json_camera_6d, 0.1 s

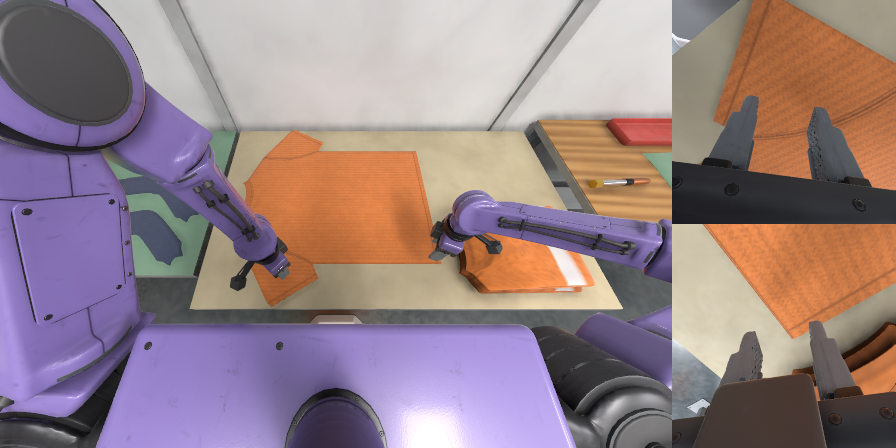R 294 73 654, 0 47 88, 40 -81 43, 44. L -163 122 628, 0 47 88, -73 -60 32, 45. Base. Head 0 62. Camera 1501, 0 -47 -88
{"right": {"position": [0.294, 0.073, 0.654], "rotation": [-0.918, -0.350, 0.188, 0.397, -0.810, 0.432], "gripper": 0.044}, "left": {"position": [-0.163, 0.122, 0.628], "rotation": [-0.682, 0.646, -0.343, -0.731, -0.604, 0.317], "gripper": 0.045}, "base": [0.000, 0.000, 0.000], "head": [0.001, 1.083]}

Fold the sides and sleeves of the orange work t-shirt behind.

{"right": {"position": [0.298, 0.078, 0.661], "rotation": [-0.941, -0.300, 0.157, 0.339, -0.830, 0.444], "gripper": 0.044}, "left": {"position": [-0.161, 0.134, 0.631], "rotation": [-0.706, 0.626, -0.331, -0.708, -0.624, 0.331], "gripper": 0.045}, "base": [0.000, 0.000, 0.000], "head": [-0.001, 1.082]}
